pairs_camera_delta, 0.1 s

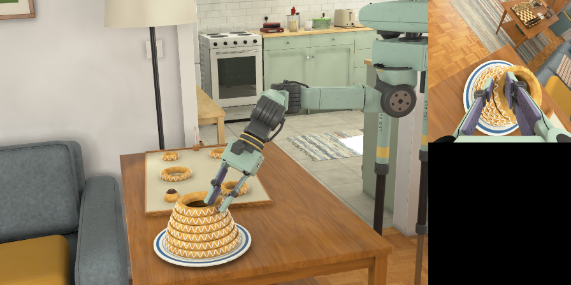R 9 140 1205, -49 86 -11, -83 -43 35, 25. Base. Camera 614, -5 -96 -29

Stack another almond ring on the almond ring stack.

position x=+3 y=-6 z=-1 grip=+5 | base forward=+0 left=+0 turn_left=+0.0
